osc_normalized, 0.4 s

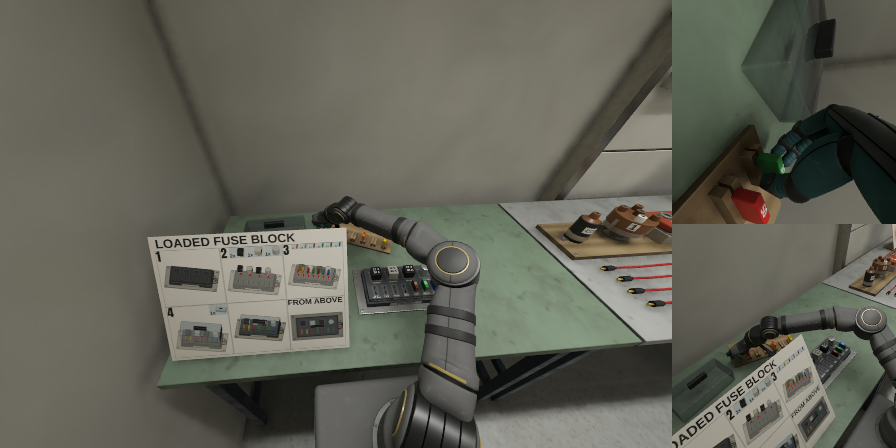R 658 138 39, 50 -21 -84, 39 92 0, 17, tips 13 25 105, 18 54 105, 4 55 105. Base. Camera 24 151 595, 75 -7 -66, -9 -100 0

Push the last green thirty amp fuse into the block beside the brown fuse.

[-0.001, -0.004, -0.003, 0.000, 0.000, 0.000, 0.93, 0.001, 0.021, 0.003, 0.000, -0.031, 0.003, 0.000, -0.037, 0.001, 0.000, 0.000, 0.000]
